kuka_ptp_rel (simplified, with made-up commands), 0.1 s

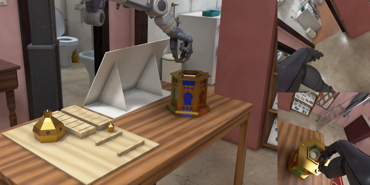R joints 75 72 -112 97 57 -36 18, 484 -287 230, 0 -1 -100, 95 32 0, 6, tips 15 37 124, 24 55 125, 7 60 125, -10 43 56, -22 42 51. L joints 79 20 -11 119 9 -102 -3, 244 548 355, 0 0 -100, -50 -86 0, 96, tips 15 12 123, 21 -106 124, 4 -106 125, -13 -107 122, -28 -104 102. Torso joints 792. Base. Camera 283 -1621 553, 3 94 -33, 100 -3 1

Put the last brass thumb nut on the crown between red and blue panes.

R: PTP_REL {A1 -2.87, A2 1.66, A3 0.50, A4 -1.64, A5 9.51, A6 0.02, A7 -11.04}
R: GRIP(0.0)
